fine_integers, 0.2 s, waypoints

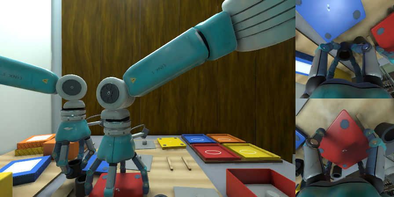R 426 69 43, -1 0 -100, -100 -3 1, 115, tips 0 -64 124, 63 0 125, 0 64 124, -62 0 125. L 485 205 60, 0 -1 -100, 9 -100 1, 31, tips 0 22 122, 22 0 122, 0 -23 123, -22 0 122. Base. Head 0 0. Camera 168 0 247, 100 0 0, 0 -100 0
42550,6915,4258,22490,-21909,-104,11527,0,-6440,12444,6256,0,12460,0,6427,12431,-6233,0,12462,48475,20544,6025,31280,1373,55,3135,0,2217,12214,2248,0,12249,0,-2257,12258,-2223,0,12228,0,0,0,11,16

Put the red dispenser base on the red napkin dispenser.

42533,6920,7718,22498,-21904,-105,10063,0,-4682,12639,3775,0,12652,0,3622,12630,-3641,0,12658,48459,20548,10379,31324,1372,-90,1761,0,738,11496,144,300,11150,100,42,11059,-24,200,11129,-5,0,0,16,21
